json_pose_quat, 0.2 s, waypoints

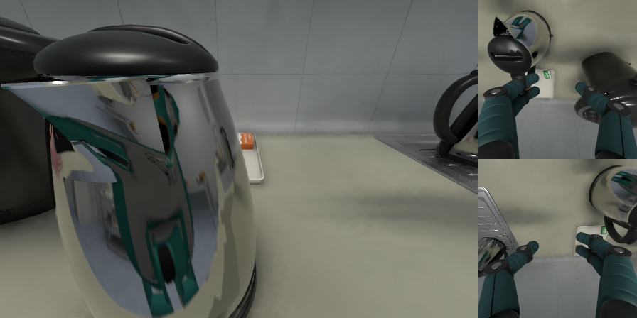R 324 -166 310, 31 1 -95, 1 100 1, 58, tips 0 -38 146, 12 37 147, -12 37 147. L 321 167 306, 31 1 -95, 0 100 1, 56, tips 0 37 145, 12 -36 147, -12 -36 147. Base. Head 0 27. Camera 200 -1 216, 89 0 -46, 0 -100 0
{"right": {"position": [0.324, -0.166, 0.310], "rotation": [0.159, 0.004, 0.987, 0.007], "gripper": 0.058, "thumb": [0.000, -0.038, 0.146], "index": [0.012, 0.037, 0.147], "middle": [-0.012, 0.037, 0.147]}, "left": {"position": [0.321, 0.167, 0.306], "rotation": [0.156, 0.000, 0.988, 0.004], "gripper": 0.056, "thumb": [0.000, 0.037, 0.145], "index": [0.012, -0.036, 0.147], "middle": [-0.012, -0.036, 0.147]}, "base": [0.000, 0.000, 0.000], "head": [0.001, 0.479]}

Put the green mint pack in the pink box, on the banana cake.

{"right": {"position": [0.323, -0.165, 0.310], "rotation": [0.159, 0.004, 0.987, 0.006], "gripper": 0.059}, "left": {"position": [0.321, 0.169, 0.305], "thumb": [0.000, 0.038, 0.145], "middle": [-0.012, -0.035, 0.147]}, "base": [0.006, -0.027, -0.001]}
